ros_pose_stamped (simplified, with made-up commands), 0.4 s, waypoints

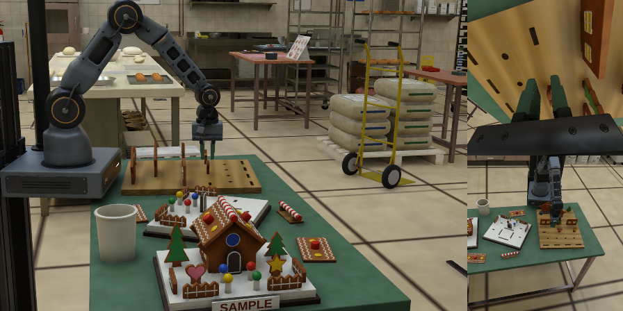R 470 107 100, 1 -1 -100, -100 -4 -1, 19. Base. Camera 551 -1713 559, 0 97 -25, 100 0 1
pose: {position: {x: 0.4698, y: 0.1068, z: 0.1002}, orientation: {x: 0.721, y: -0.693, z: 0.006, w: 0.001}}
gripper: {position: 0.0189}
base: {forward: 0.0000, left: 0.0000, turn_left: 0.000}

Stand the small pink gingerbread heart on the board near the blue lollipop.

pose: {position: {x: 0.4696, y: 0.1713, z: 0.0867}, orientation: {x: 0.744, y: -0.668, z: 0.001, w: 0.000}}
